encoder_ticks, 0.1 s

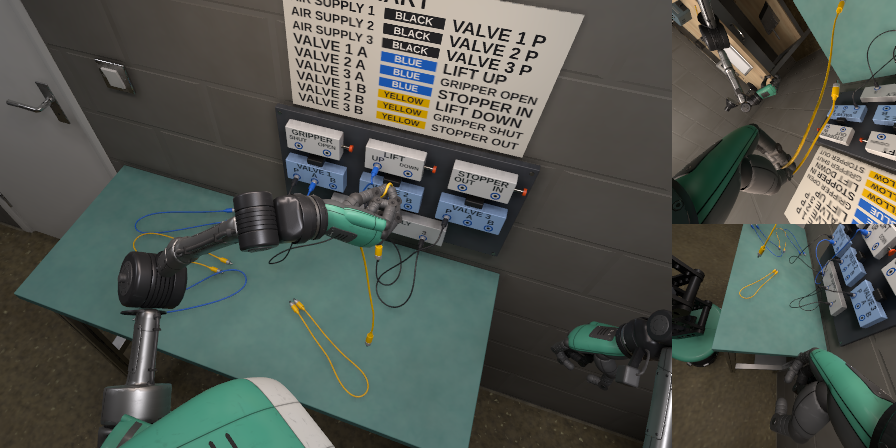R joints 118 71 -79 72 108 -110 -49, 471 -456 242, -23 -21 -95, 46 84 -30, 12, tips 17 28 107, 17 66 108, 7 44 74, -10 41 66, -21 39 59. L joints 124 20 -49 90 80 -77 -83, 509 -49 555, 97 -24 -7, 25 82 51, 0, tips 14 -42 124, 23 -48 125, 6 -50 123, -10 -43 56, -22 -42 51. Torso joints 179. Base. Camera 50 -138 1104, 56 20 -80, 34 -94 -1
3396,2851,1147,2870,3271,802,1491,12,17,28,107,17,66,108,7,44,74,-10,41,66,-21,39,59,3461,2278,1487,3076,2953,1176,1102,0,14,-42,124,23,-48,125,6,-50,123,-10,-43,56,-22,-42,51,179,0,0,2048

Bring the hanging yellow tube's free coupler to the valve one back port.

3394,2851,1146,2869,3271,803,1491,12,17,28,107,18,66,107,7,44,74,-10,41,66,-21,39,59,3466,2248,1453,3100,2940,1189,1162,0,16,-54,119,22,-43,123,5,-47,122,-11,-42,56,-21,-41,51,180,0,0,2048
